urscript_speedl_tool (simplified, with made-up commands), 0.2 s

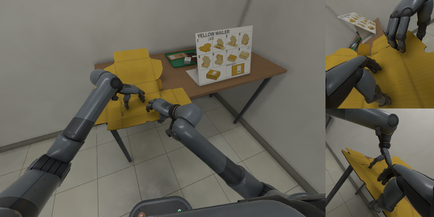R -41 478 384, -31 90 30, -65 -43 63, 58, tips 18 7 123, 27 81 125, 6 81 125, -16 81 121. L -152 491 475, 0 100 1, -80 1 -60, 76, tips 16 0 124, 28 -91 125, 6 -94 124, -17 -94 121. Base. Head -7 49. Camera 1259, 0 75 66, 100 0 0

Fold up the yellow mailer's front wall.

right: speedl(in_tool([-0.043, 0.101, -0.053, 0.44, -0.09, 0.21]), a=5)
right: rq_move(138)
right: set_thumb([-0.003, 0.006, -0.001])
right: set_index([0.000, 0.000, 0.000])
right: set_middle([0.000, 0.000, 0.000])
right: set_ring([0.000, 0.000, 0.000])
left: speedl(in_tool([0.000, 0.000, 0.000, 0.00, 0.00, 0.00]), a=5)
left: rq_move(63)
left: set_thumb([0.000, 0.007, -0.001])
left: set_index([0.000, -0.006, 0.000])
left: set_middle([0.000, -0.006, 0.003])
left: set_ring([0.000, 0.000, 0.000])
set_base([0.000, 0.000, 0.00])
set_head([0.00, 0.00])
